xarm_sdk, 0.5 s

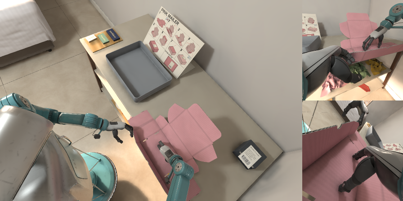R 524 -229 815, 16 1 -99, 7 100 2, 96, tips 15 -12 122, 21 104 125, 4 106 125. L 394 -30 837, 5 -68 -73, -99 8 -14, 50, tips 15 -14 124, 21 -79 125, 4 -79 125. Base. Camera 304 -245 1767, 34 31 -89, 79 -60 9
right.set_servo_cartesian([523.5, -228.7, 814.6, 179.0, 8.9, 175.9])
right.set_gripper_position(850)
right.move_thumb(15.2, -11.6, 122.1)
right.move_index(21.1, 104.1, 124.7)
right.move_middle(4.2, 106.1, 125.1)
left.set_servo_cartesian([394.3, -29.8, 836.7, -169.4, -41.7, -101.5])
left.set_gripper_position(440)
left.move_thumb(15.0, -14.4, 124.4)
left.move_index(21.0, -79.0, 125.2)
left.move_middle(4.4, -79.2, 125.2)
base.move(0.0, 0.0, 0.0)

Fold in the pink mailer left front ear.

right.set_servo_cartesian([520.4, -231.3, 801.9, 180.1, 8.1, 176.3])
right.set_gripper_position(780)
right.move_thumb(15.5, -6.2, 123.2)
right.move_index(22.1, 106.9, 123.7)
right.move_middle(6.2, 96.2, 126.7)
left.set_servo_cartesian([439.6, -78.7, 849.9, -163.6, -40.6, -105.5])
left.set_gripper_position(441)
left.move_thumb(15.2, -14.4, 124.4)
left.move_index(21.7, -80.0, 125.2)
left.move_middle(4.4, -79.5, 125.4)
base.move(-0.1, -0.1, 0.0)
